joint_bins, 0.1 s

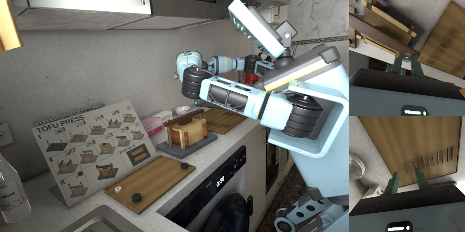R joints 138 44 -106 81 -75 92 -37, 574 -312 148, 1 0 -100, -95 31 -1, 42. L joints 133 0 -84 66 104 -102 67, 515 -45 209, -1 0 -100, -2 -100 0, 23. Torso joints 414. Base. Camera 70 908 459, 49 -82 -29, -87 -48 -11

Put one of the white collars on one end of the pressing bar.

128 128 128 128 128 128 128 98 127 123 128 121 127 128 125 1 128 128 128 128
